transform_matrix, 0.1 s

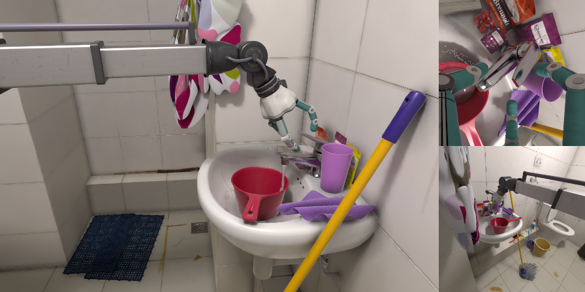R 788 -582 979, 40 -38 -83, -30 -91 28, 72, tips 0 -45 146, 38 22 147, -38 22 146. Camera 108 -881 1265, 70 59 -40, 64 -77 -1
matrix: 0.863 -0.303 0.404 0.788 -0.141 -0.912 -0.385 -0.582 0.485 0.275 -0.830 0.979; gripper: 0.072; thumb: 0.000 -0.045 0.146; index: 0.038 0.022 0.147; middle: -0.038 0.022 0.146

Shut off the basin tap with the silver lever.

matrix: 0.863 -0.303 0.404 0.783 -0.141 -0.912 -0.385 -0.577 0.485 0.275 -0.830 0.979; gripper: 0.093; thumb: 0.000 -0.056 0.146; index: 0.048 0.028 0.147; middle: -0.048 0.028 0.146
